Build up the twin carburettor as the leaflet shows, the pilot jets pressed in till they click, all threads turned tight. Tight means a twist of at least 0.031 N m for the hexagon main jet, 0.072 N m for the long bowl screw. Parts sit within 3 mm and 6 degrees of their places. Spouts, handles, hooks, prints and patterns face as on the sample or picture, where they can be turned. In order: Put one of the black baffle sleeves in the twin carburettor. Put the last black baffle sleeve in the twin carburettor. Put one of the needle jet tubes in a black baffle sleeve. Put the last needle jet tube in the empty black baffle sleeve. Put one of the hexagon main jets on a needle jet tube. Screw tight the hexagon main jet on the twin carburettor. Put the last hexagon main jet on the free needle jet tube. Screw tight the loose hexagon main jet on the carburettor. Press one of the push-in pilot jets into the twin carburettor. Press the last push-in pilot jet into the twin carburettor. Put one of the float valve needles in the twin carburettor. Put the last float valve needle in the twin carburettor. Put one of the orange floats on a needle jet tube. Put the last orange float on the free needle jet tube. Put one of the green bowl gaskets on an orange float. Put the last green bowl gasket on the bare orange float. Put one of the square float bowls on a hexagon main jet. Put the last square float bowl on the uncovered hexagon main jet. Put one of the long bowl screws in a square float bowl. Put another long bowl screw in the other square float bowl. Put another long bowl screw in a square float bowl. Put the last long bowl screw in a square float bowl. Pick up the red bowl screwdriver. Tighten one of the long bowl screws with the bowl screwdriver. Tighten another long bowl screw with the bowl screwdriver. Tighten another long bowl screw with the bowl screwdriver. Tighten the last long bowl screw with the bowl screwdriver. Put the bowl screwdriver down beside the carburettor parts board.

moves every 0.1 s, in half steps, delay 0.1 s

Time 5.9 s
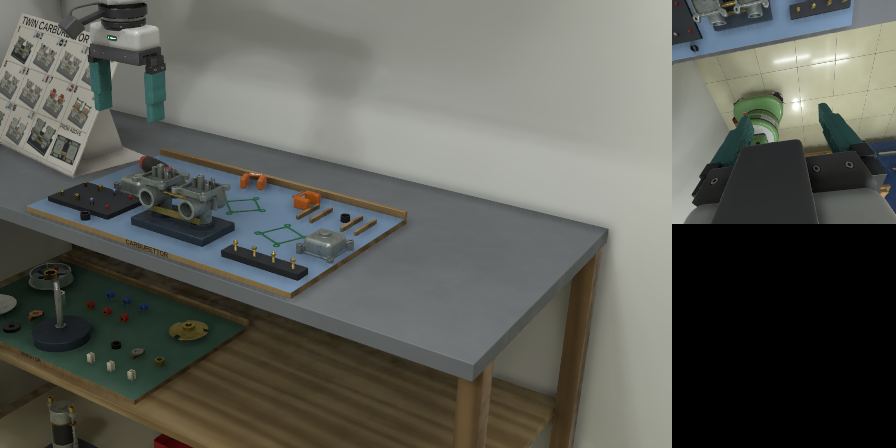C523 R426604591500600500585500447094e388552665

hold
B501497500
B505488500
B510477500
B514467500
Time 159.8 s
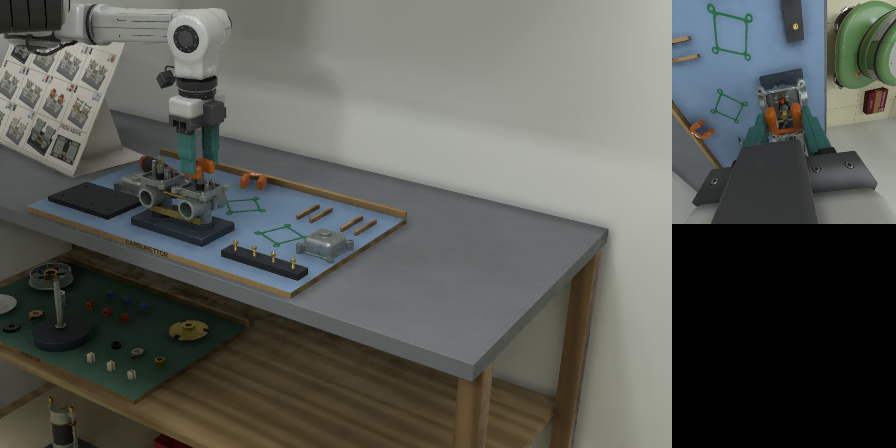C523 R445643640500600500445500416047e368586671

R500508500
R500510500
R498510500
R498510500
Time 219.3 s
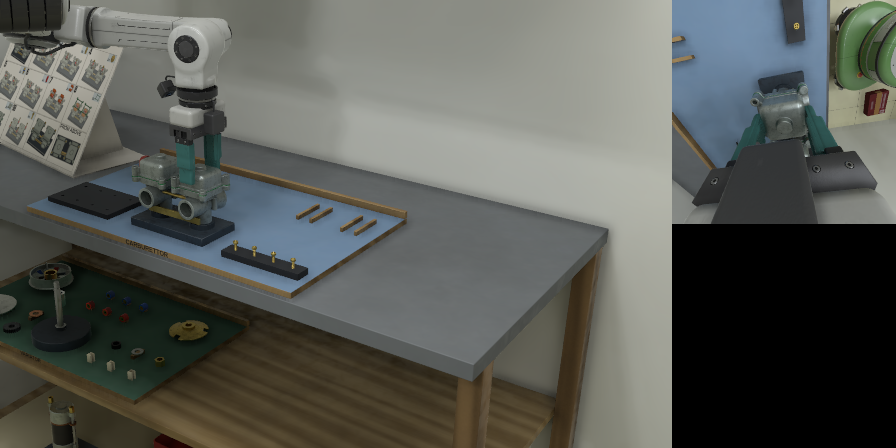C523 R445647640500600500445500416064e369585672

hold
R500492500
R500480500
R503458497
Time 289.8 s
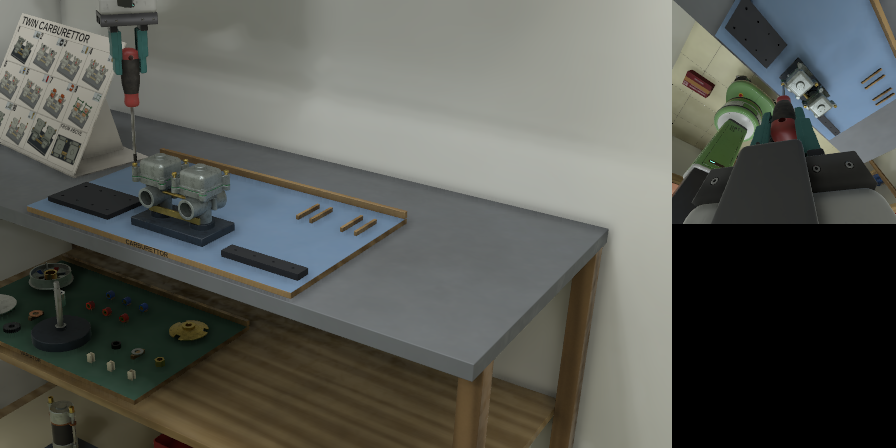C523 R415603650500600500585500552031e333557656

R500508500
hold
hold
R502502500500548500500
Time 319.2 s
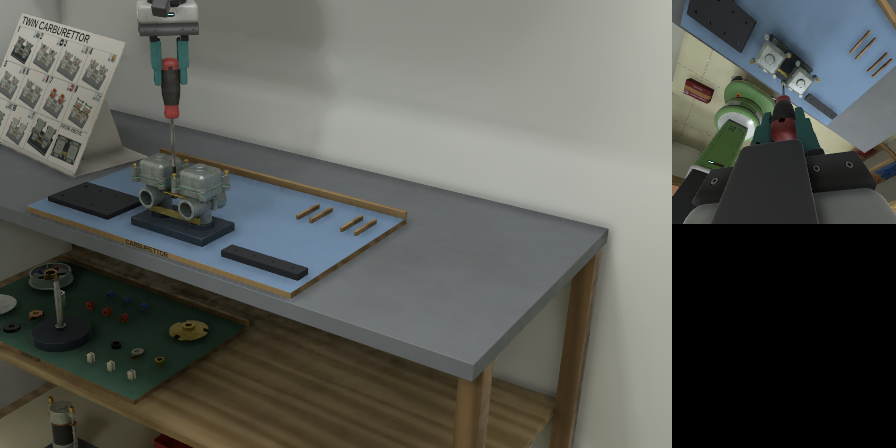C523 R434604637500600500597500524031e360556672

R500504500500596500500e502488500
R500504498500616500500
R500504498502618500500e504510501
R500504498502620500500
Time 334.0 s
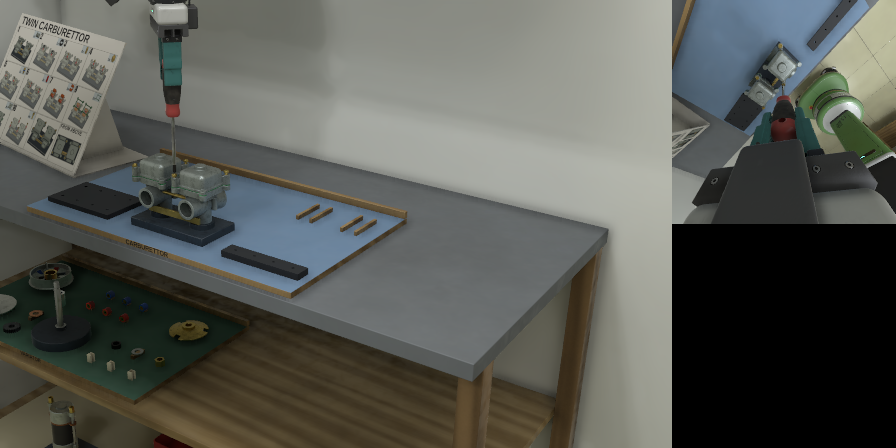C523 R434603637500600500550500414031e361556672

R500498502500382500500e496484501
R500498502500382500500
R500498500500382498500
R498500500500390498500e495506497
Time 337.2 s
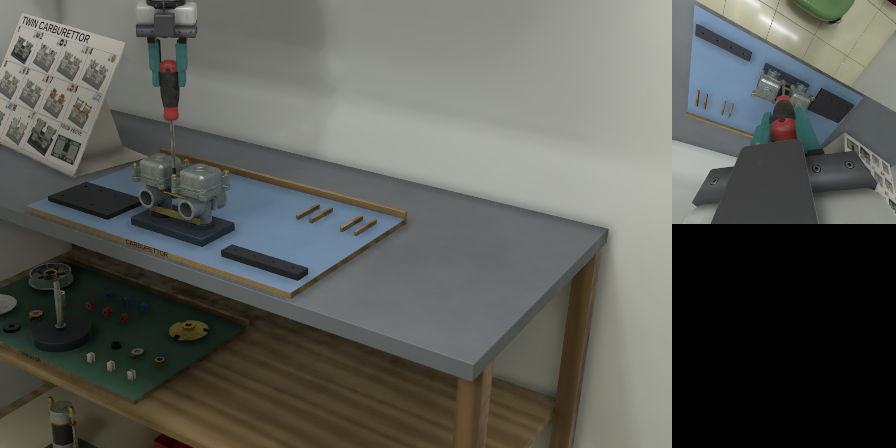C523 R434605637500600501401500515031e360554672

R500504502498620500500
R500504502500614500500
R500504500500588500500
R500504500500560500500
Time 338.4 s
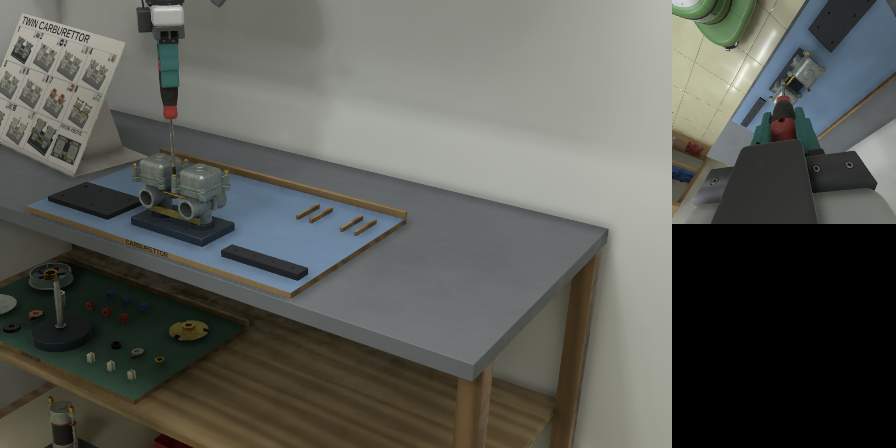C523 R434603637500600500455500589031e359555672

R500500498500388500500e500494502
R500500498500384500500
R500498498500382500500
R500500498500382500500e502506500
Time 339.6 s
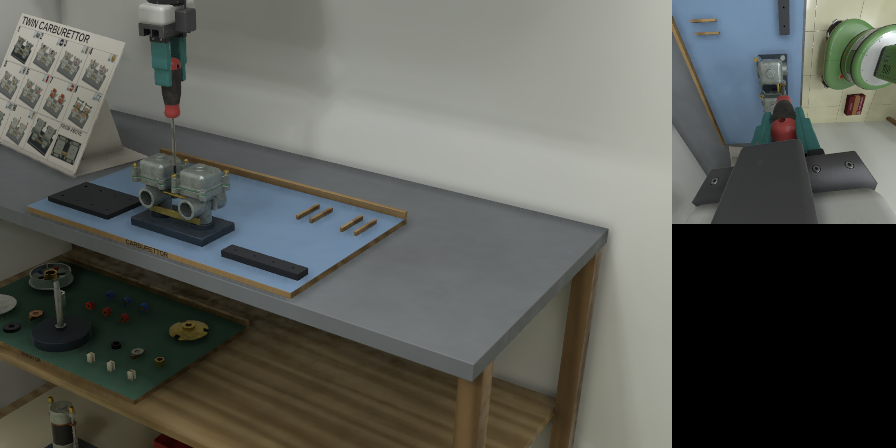C523 R434603637500600500478500402031e361556672

R500500500500382500500
R500498500500382500500
R502498502498382500500e500504498
R500500502498384500500
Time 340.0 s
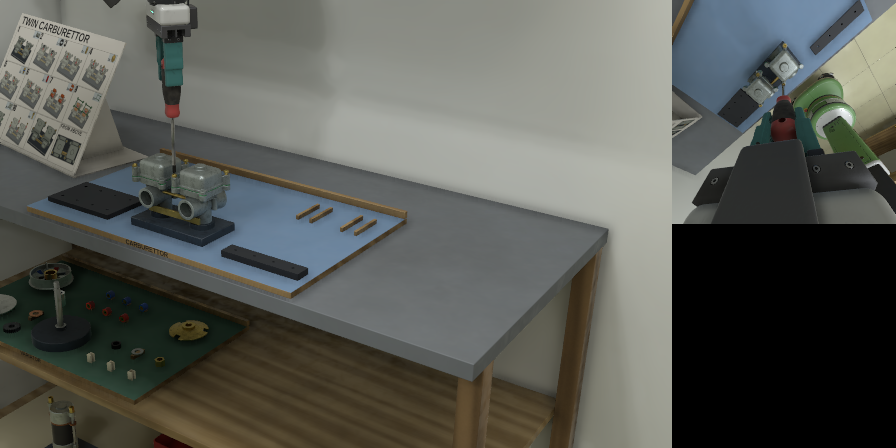C523 R434604637500600500560500420031e361555673

R500500502500384500500e498496500
R500498500500382500500e496490501
R498498500500382500500
R498500500500390500500
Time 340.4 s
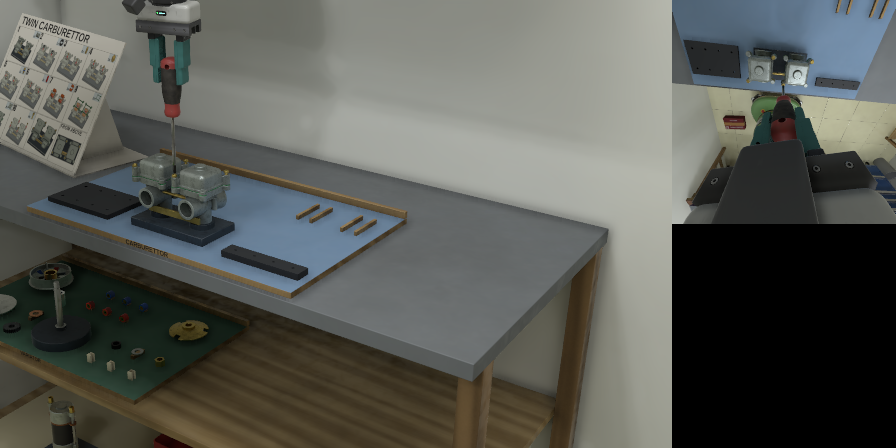C523 R434604637500600500600500492031e360555672

R500506500500430500500
R500510500500472500500
hold
hold
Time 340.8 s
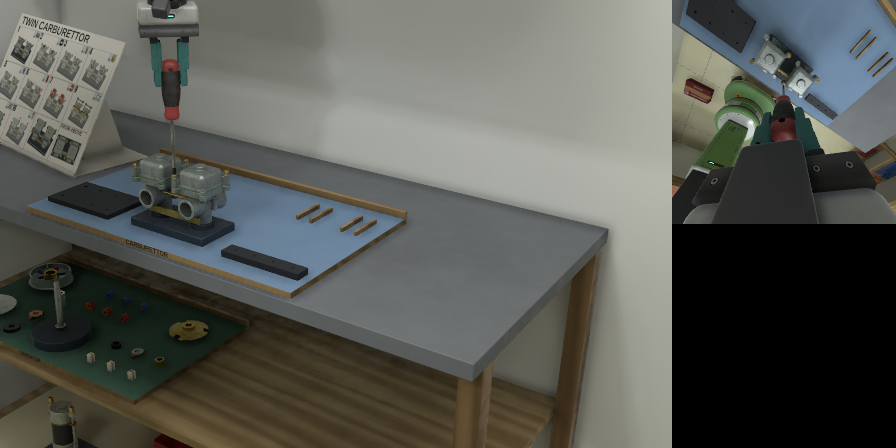C523 R434605637500600500597500524031e360557672

hold
R500504500500548500500e502488500
R500504498500596500500
R500504498500618500500
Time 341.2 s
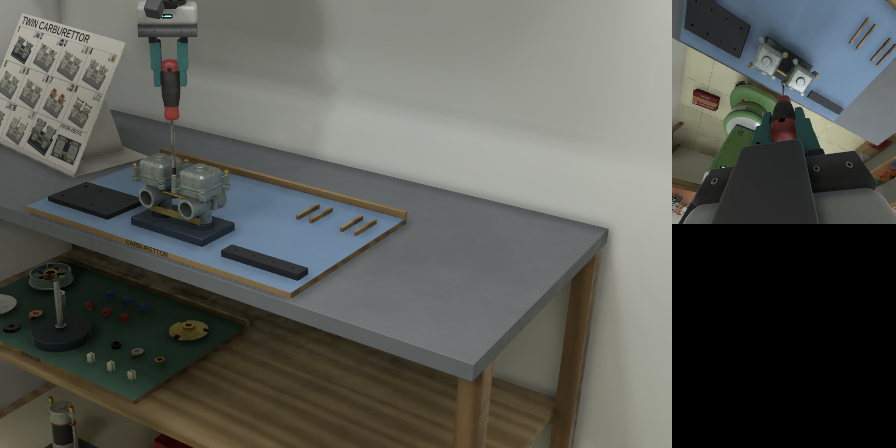C523 R434605637500600500598500481031e360555672

R500504498502620500500e504508501
R500504498500620500500
R500504500500620500500
R500504500500620500500
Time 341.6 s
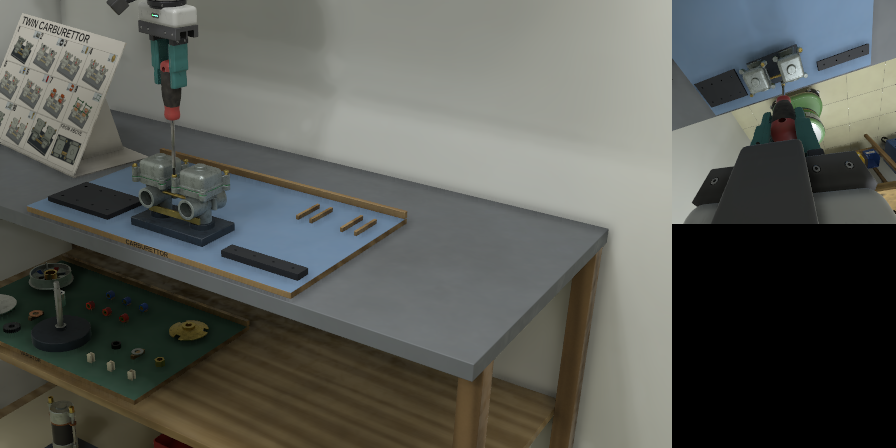C523 R434605637500600500559500419031e360555672

R500504498500620500500
R500504498500620500500e500506500
R500504498500620500500
R500504498500620500500
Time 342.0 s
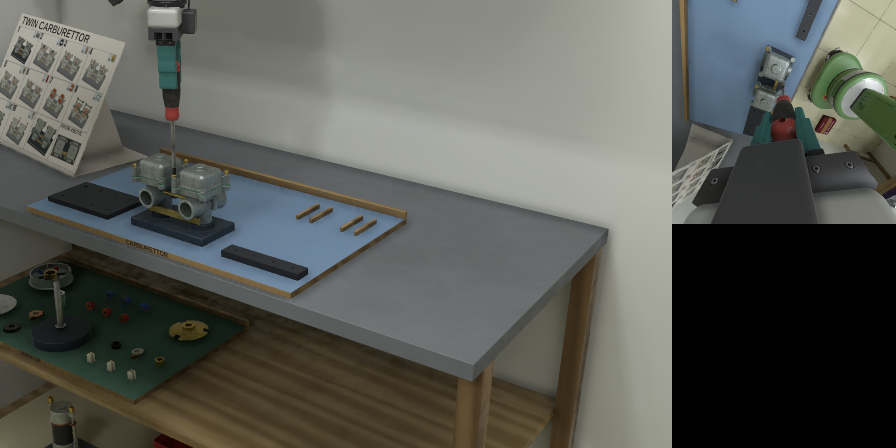C523 R434605637500600500478500402031e360555672

R498504498500620500500
R498504500500620498500e497508495
R498504500500620500500
R500504500500620500500
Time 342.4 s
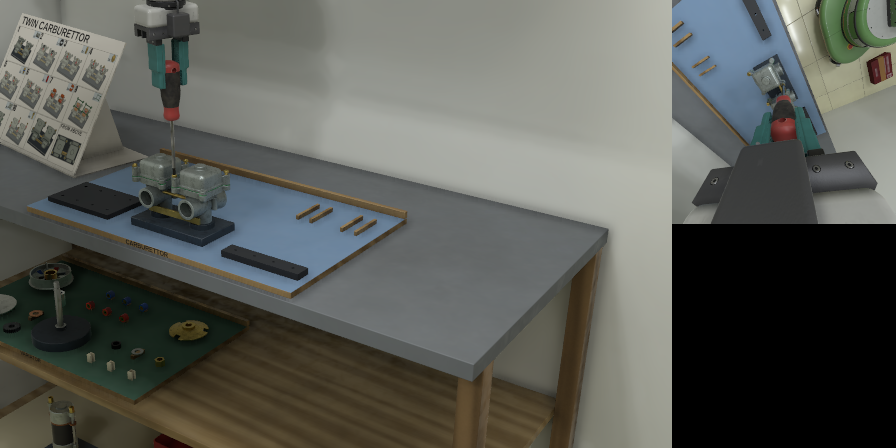C523 R434605637500600501407500462031e360555672

R500504500500620500500
R500504500498620500500e497508497
R500504502498620500500
R498504502498620500500
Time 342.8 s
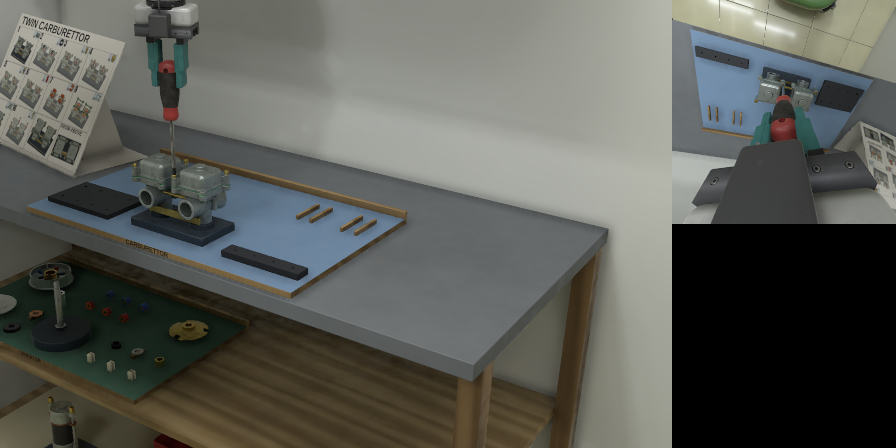C523 R434605637500600500407500536031e360555672

R498504500500620500500
R500504500500620500500e500512498
R500502500500612502500
R500498502498574500500
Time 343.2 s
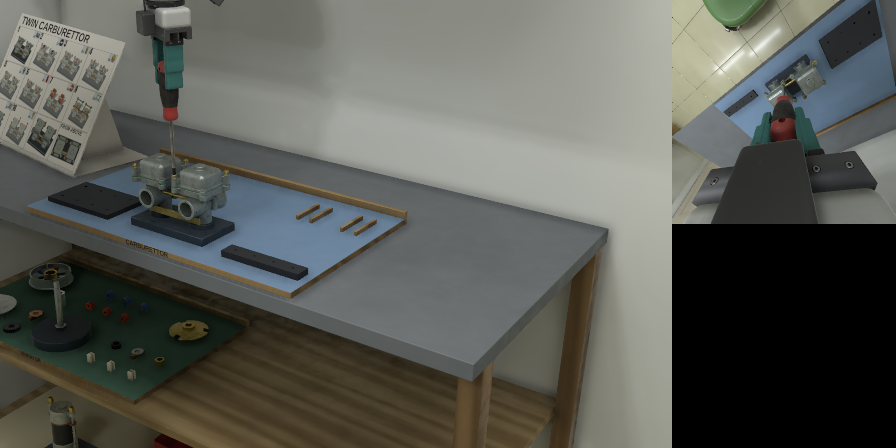C523 R434605637500600501470500596031e360555672

R500492500498522500500
R500492498500458500500
R500494498500410502500
R500498498500388500500
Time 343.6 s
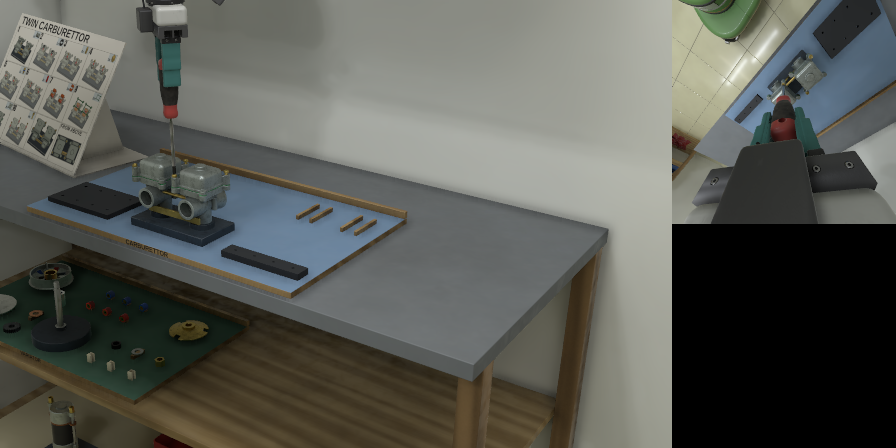C523 R434604637500600500437500578031e360556672

R500500498500384500500e498496502
R500500498500382500500e500484502
R500498500500382500500
R500498498500382500500
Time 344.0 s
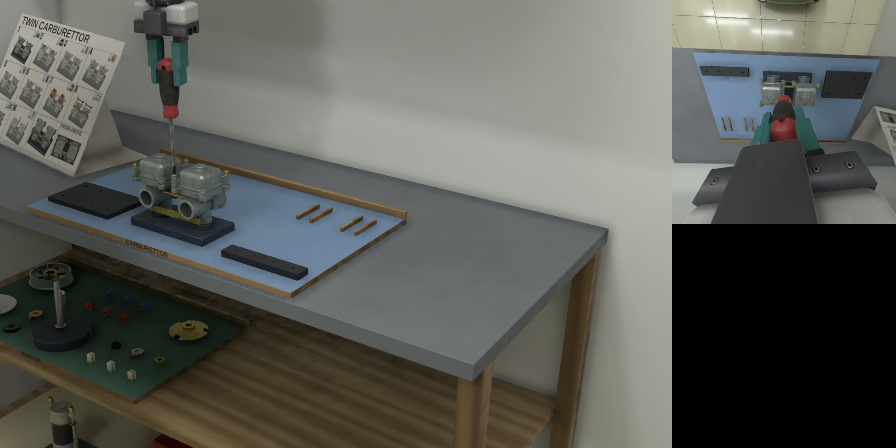C523 R434604637500600500400500504031e360555672

R500500498500382500500e502504500
R502500498500384500500
R502498500500384500500e502488502
R502498500500382500500
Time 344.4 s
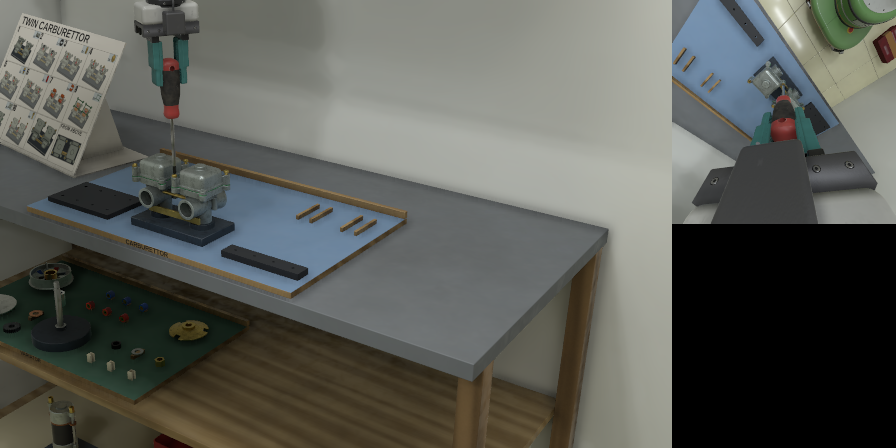C523 R434604637500600500424500435031e360555672

R500498500500382500500
R502500500500382500500e502510500
R502500500500382500500
R502500500500382500500e502492502
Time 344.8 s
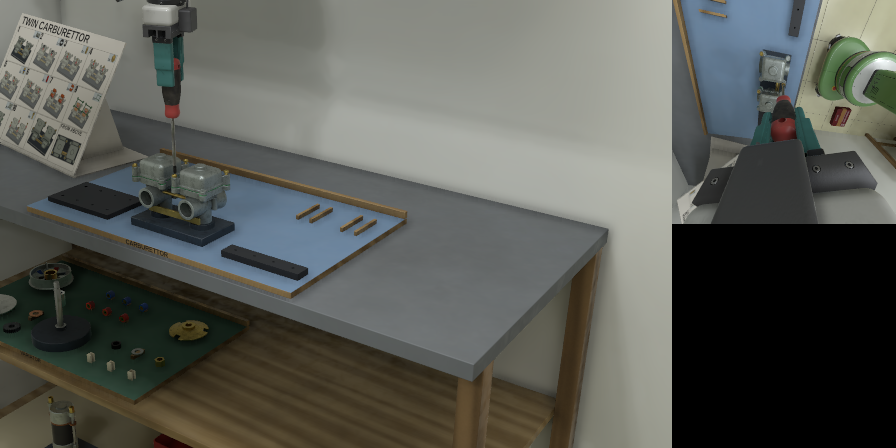C523 R434604637500600500510500401031e361556672

R500500500500382500500e495484503
R500498502500382500500
R500498502498382500500
R500498500498382500500e498510498
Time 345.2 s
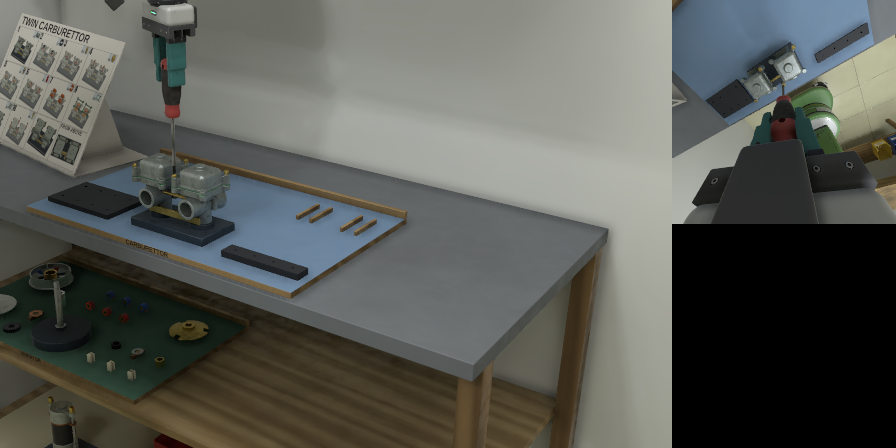C523 R434604637500600500575500434031e360556672

R498500500500382500500
R498500500500384500500e498488500
R500500502500390500500
R500504502500430500500
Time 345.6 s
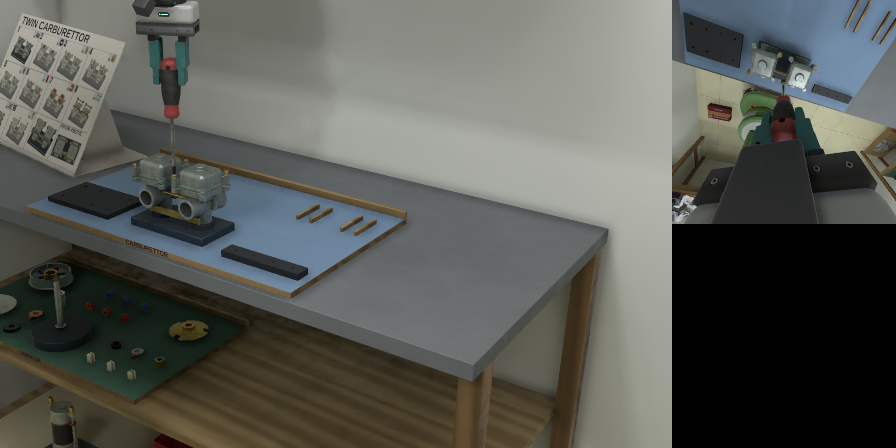C523 R434604638500600500599500512031e360555672

R500510500500472500500
hold
hold
hold
R500504500500548500500e500492500
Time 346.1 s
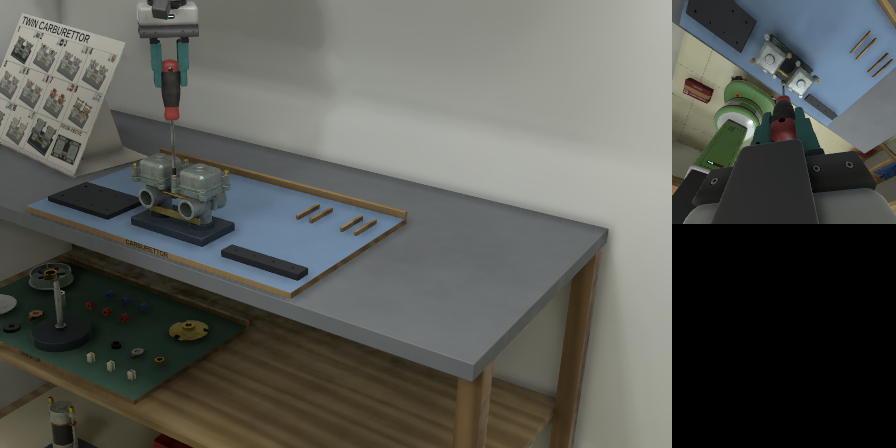C523 R434605637500600500597500524031e360556672

R500504498500596500500
R500504498500618500500e506502499
R500504498500620500500
R500504498500620500500
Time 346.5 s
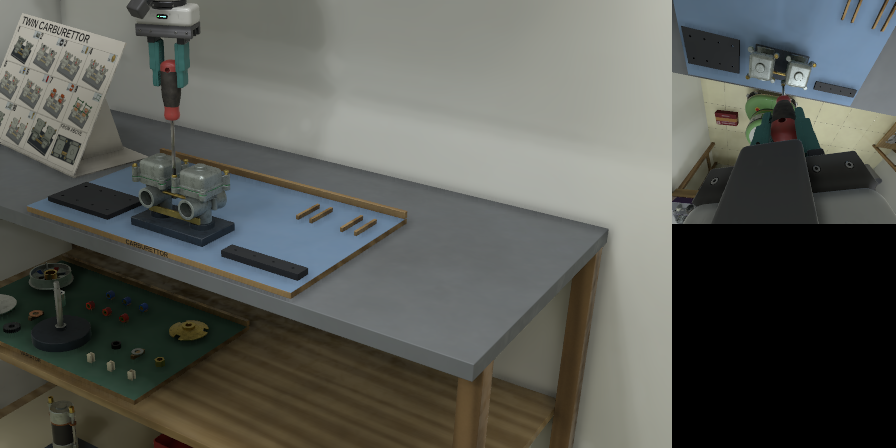C523 R434605637500600500592500461031e360555672

R500504498500620500500
R500504498500620500500e500506500
R500504498500620500500
R500504498500622500500
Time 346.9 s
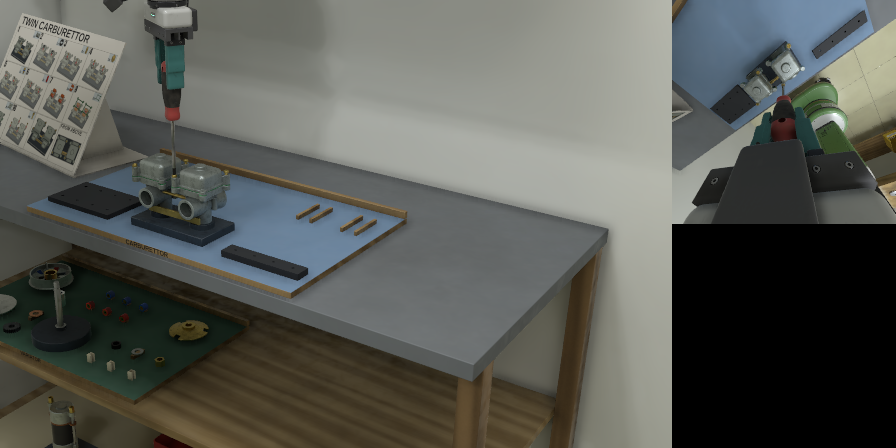C523 R434605637500600500521500402031e360555672

R500504498500622500500
R498504498500620500500e498506500
R498504500500614500500
R498504500500588500500
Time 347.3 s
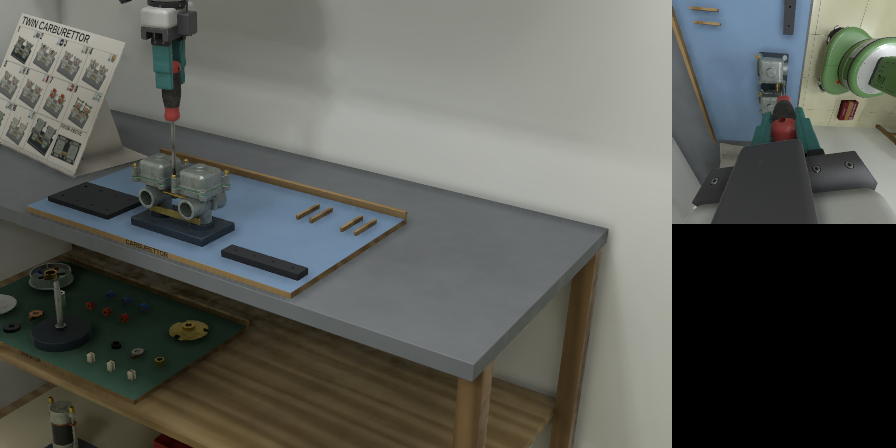C523 R434605637500600500440500420031e360555673

R500504500500560500500
R500504500500546500500
R500504500500542500500
R500504500500540500500
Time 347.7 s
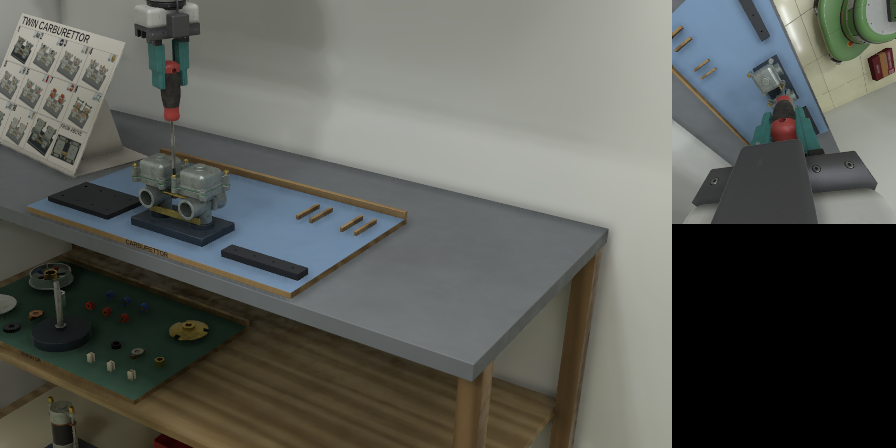C523 R434605637500600500417500444031e360554673

R500504500500546500500
R500504500500572500500e496508499
R498504500500602500500
R498504500500616500500
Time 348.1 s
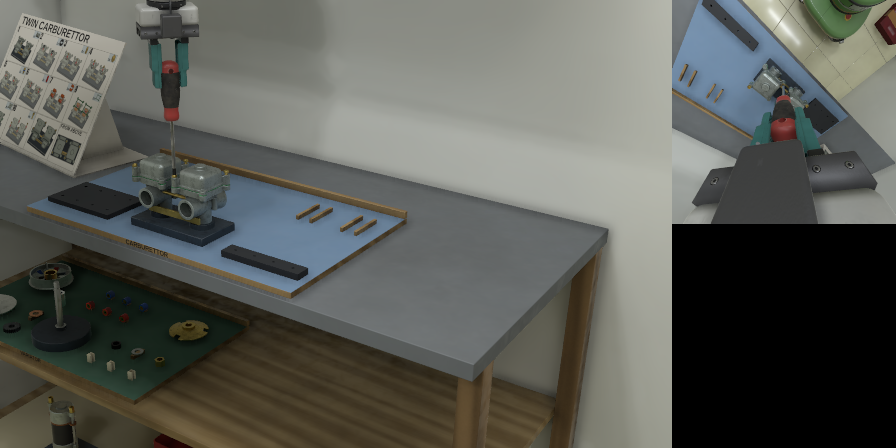C523 R434605637500600500401500484031e360554672

R500504502498620500500
R500504502498620500500e497514495
R500500498500472500500e502502500
hold
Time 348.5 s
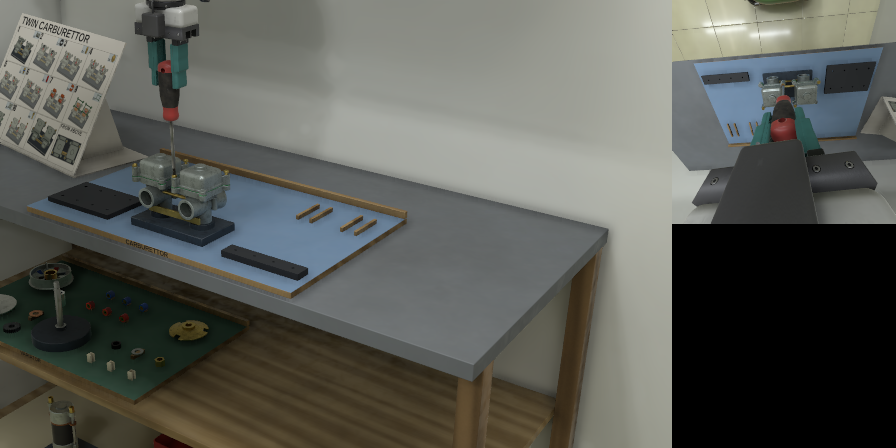C523 R434605637500600500412500548031e360555672

hold
hold
hold
R500502500500536500500e498520498
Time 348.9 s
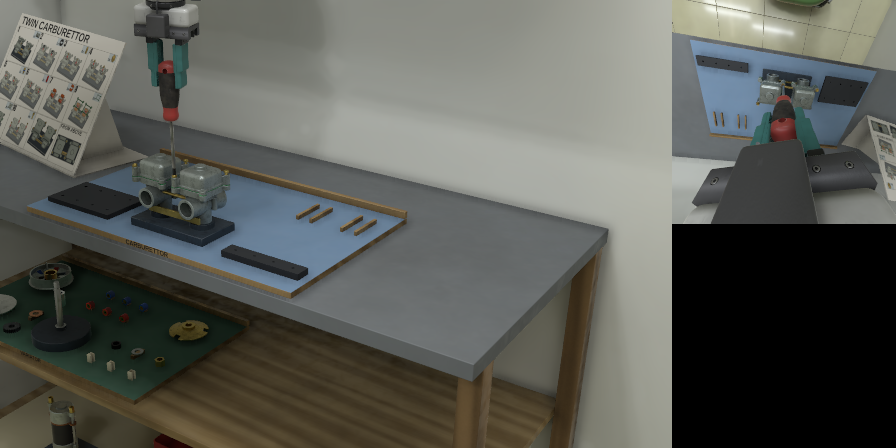C523 R434605637500600501403500524031e360554672

R500502502498566500500
R500504502498554500500
hold
hold
